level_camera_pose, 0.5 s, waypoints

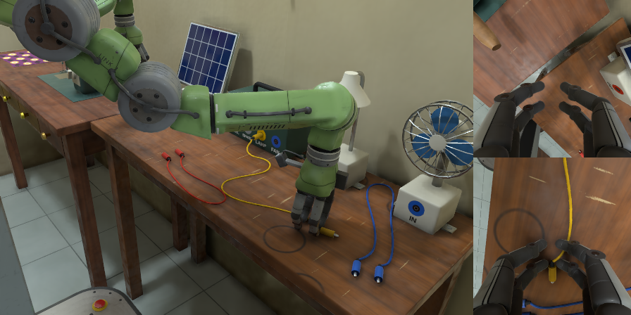R 161 506 668, -4 100 2, 49 1 87, 12, tips 19 -15 146, 18 13 146, -18 15 146, -18 -15 146. L -327 386 1283, 3 100 6, 100 -3 4, 24, tips 18 20 147, 18 -20 147, -18 -20 147, -18 20 146. Base. Camera 522, 1 47 88, 100 -2 0
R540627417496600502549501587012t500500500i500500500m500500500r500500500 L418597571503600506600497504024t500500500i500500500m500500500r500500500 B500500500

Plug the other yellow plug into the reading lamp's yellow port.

R540627417496600502549500587014t500501501i500501501m500501501r500499501 Li500500501m500500501r500500501
